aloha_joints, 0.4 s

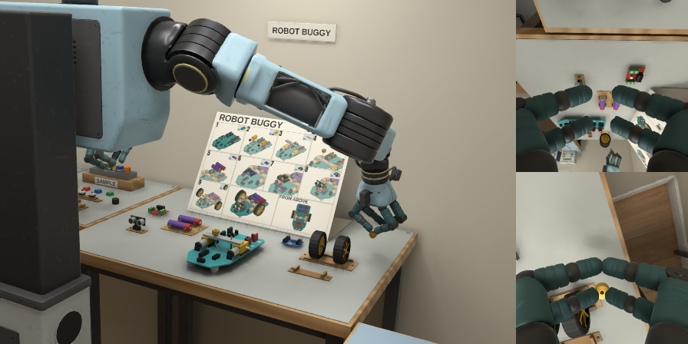R joints 39 62 -53 81 -119 65 -54, 523 -437 72, 23 -8 -97, -32 -95 0, 0, tips 19 -7 108, 19 7 108, -19 11 110, -19 -11 110. L joints 75 70 -97 103 -77 59 24, 439 257 131, 0 -41 -91, 100 0 0, 16, tips 19 16 109, 19 -16 109, -19 -16 109, -19 16 109. Torso joints 781. Base. Camera -739 -737 534, 87 42 -25, 45 -89 4
[1.317, 1.228, -1.689, 1.790, -1.335, 1.035, 0.421, 0.15, 0.019, 0.016, 0.109, 0.019, -0.016, 0.109, -0.019, -0.016, 0.109, -0.019, 0.016, 0.109, 0.686, 1.080, -0.932, 1.422, -2.071, 1.142, -0.947, 0.00, 0.019, -0.007, 0.108, 0.019, 0.007, 0.108, -0.019, 0.011, 0.110, -0.019, -0.011, 0.110, 0.781, 0.000, 0.000, 0.000]

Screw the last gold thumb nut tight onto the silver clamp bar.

[1.317, 1.226, -1.689, 1.788, -1.336, 1.036, 0.421, 0.15, 0.019, 0.017, 0.109, 0.019, -0.017, 0.109, -0.019, -0.017, 0.109, -0.019, 0.017, 0.108, 0.669, 1.277, -0.920, 1.797, -1.847, 1.163, -1.565, 0.00, 0.019, -0.006, 0.108, 0.019, 0.005, 0.107, -0.019, 0.007, 0.108, -0.019, -0.007, 0.108, 0.781, 0.000, 0.000, 0.000]
